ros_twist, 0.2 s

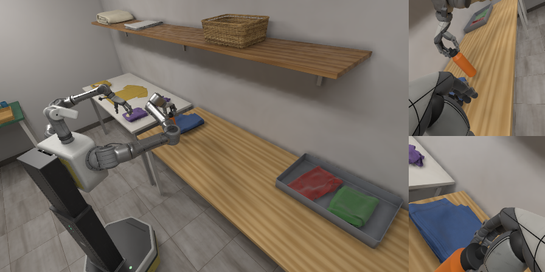R 765 -137 253, 4 0 -100, 100 -6 4, 36, tips 15 27 133, 26 79 135, 7 79 135, -11 73 131. L 642 241 273, 0 0 -100, -26 96 0, 104, tips 9 10 133, 25 -112 135, 6 -113 135, -12 -114 131. Base. Camera -434 -1160 1131, 69 42 -58, 46 -88 -9

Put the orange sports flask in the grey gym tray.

right_twist: {linear: {x: 0.022, y: -0.065, z: 0.052}, angular: {x: 0.00, y: 0.00, z: -0.06}}
right_gripper: {position: 0.021}
right_thumb: {thumb_x: 0.000, thumb_y: 0.000, thumb_z: 0.000}
right_index: {index_x: 0.000, index_y: 0.000, index_z: 0.000}
right_middle: {middle_x: 0.000, middle_y: 0.000, middle_z: 0.000}
right_ring: {ring_x: 0.000, ring_y: 0.000, ring_z: 0.000}
left_twist: {linear: {x: 0.000, y: 0.000, z: 0.000}, angular: {x: 0.00, y: 0.00, z: 0.00}}
left_gripper: {position: 0.103}
left_thumb: {thumb_x: 0.000, thumb_y: 0.000, thumb_z: 0.000}
left_index: {index_x: 0.000, index_y: 0.000, index_z: 0.000}
left_middle: {middle_x: 0.000, middle_y: 0.000, middle_z: 0.000}
left_ring: {ring_x: 0.000, ring_y: 0.000, ring_z: 0.000}
cmd_vel: {linear: {x: 0.000, y: 0.000}, angular: {z: 0.00}}
